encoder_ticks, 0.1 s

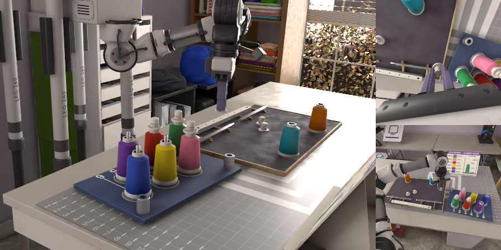R joints -41 106 77 104 71 98 88, 694 -112 136, 0 0 -100, 44 -90 0, 17. Torso joints 640. Base. Camera 1244 -1022 436, -55 77 -32, 81 59 4
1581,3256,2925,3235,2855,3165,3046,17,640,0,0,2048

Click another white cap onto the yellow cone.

1676,3278,2934,3177,2844,3167,3007,0,640,0,0,2048
